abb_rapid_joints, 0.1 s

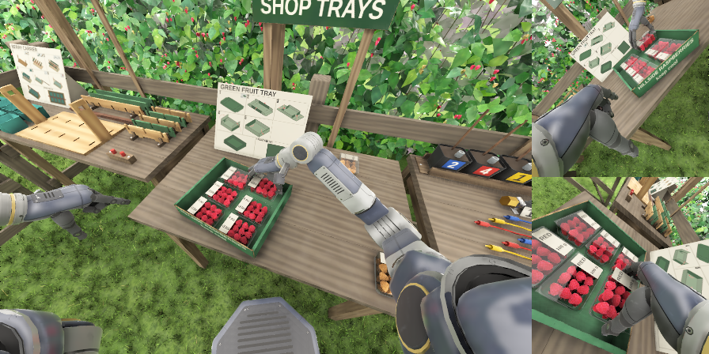R joints 31 53 -61 93 58 -77 -12, 510 -43 79, 0 1 -100, 56 83 1, 96, tips 16 -14 122, 21 111 121, 4 108 125, -13 109 121, -28 102 104. L joints 104 84 -83 100 121 -69 -54, 377 388 162, 10 -10 -99, -70 70 -14, 72, tips 15 12 123, 15 -105 124, 6 -44 75, -10 -40 67, -22 -39 60. Torso joints 521. Base. Head -6 49. Camera 111 -6 580, 66 -7 -75, -10 -100 0
T_ROB_R: MoveAbsJ [30.5,52.7,-61.4,92.6,57.8,-77.4,-11.9], vmax, fine, tool0;
T_ROB_R: g_MoveTo 96.0;
T_ROB_R: Set_thumb [15.7,-14.3,121.6];
T_ROB_R: Set_index [20.7,110.8,121.0];
T_ROB_R: Set_middle [4.4,108.2,125.1];
T_ROB_R: Set_ring [-12.6,108.7,121.1];
T_ROB_R: Set_little [-28.0,102.0,103.6];
T_ROB_L: MoveAbsJ [104.2,84.3,-82.9,100.3,120.8,-69.0,-53.9], vmax, fine, tool0;
T_ROB_L: g_MoveTo 71.8;
T_ROB_L: Set_thumb [15.0,12.1,122.9];
T_ROB_L: Set_index [15.0,-105.4,123.8];
T_ROB_L: Set_middle [6.1,-44.0,74.5];
T_ROB_L: Set_ring [-10.0,-40.4,66.5];
T_ROB_L: Set_little [-21.6,-39.1,59.6];
Set_torso [521.4];
Set_base [0.0,0.0,0.0];
Set_head [-5.7,48.6];

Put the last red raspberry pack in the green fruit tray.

T_ROB_R: MoveAbsJ [31.3,49.2,-63.3,91.4,55.4,-74.5,-14.1], vmax, fine, tool0;
T_ROB_R: g_MoveTo 94.0;
T_ROB_R: Set_thumb [13.3,-8.4,122.7];
T_ROB_R: Set_index [20.0,107.1,121.8];
T_ROB_R: Set_middle [5.0,100.6,126.6];
T_ROB_R: Set_ring [-12.0,101.9,123.0];
T_ROB_R: Set_little [-28.2,103.0,103.4];
T_ROB_L: g_MoveTo 72.1;
T_ROB_L: Set_thumb [15.1,12.1,122.9];
T_ROB_L: Set_index [15.0,-105.1,123.9];
T_ROB_L: Set_middle [6.1,-43.9,75.1];
T_ROB_L: Set_ring [-10.0,-40.6,66.5];
T_ROB_L: Set_little [-21.1,-39.0,58.9];
Set_base [0.0,0.1,0.0];
Set_head [-5.8,48.6];
